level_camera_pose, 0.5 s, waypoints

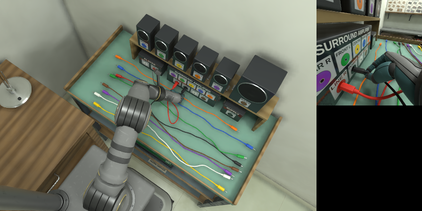R 104 1035 480, 43 75 50, 80 -5 -60, 0, tips 8 40 102, 15 43 105, 5 38 53. Base. Camera 1062, 0 92 38, 100 0 0
R526759370543575550580495440000t500500500i500500500m500500500 B500500500

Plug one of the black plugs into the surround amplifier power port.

R527758372543575550580495440000t507516492i504480489m500499501
